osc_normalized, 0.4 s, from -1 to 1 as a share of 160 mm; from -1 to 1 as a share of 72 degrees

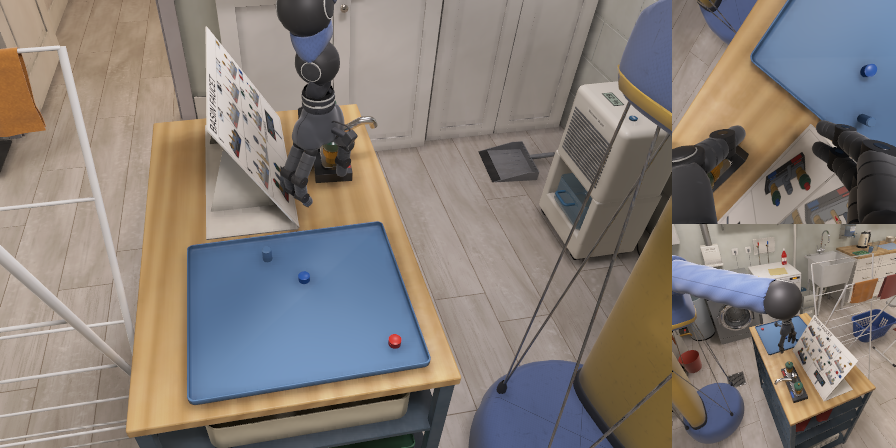R 606 -386 101, 0 0 -100, 89 45 -1, 91, tips 0 -63 177, 15 52 178, -15 50 178. Camera 881 475 837, -24 -68 -69, -94 34 0

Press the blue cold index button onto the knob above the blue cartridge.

[0.206, 0.385, -0.108, 0.000, 0.000, 0.000, 0.24, 0.000, 0.075, -0.016, 0.000, -0.099, -0.106, 0.000, -0.093, -0.096]
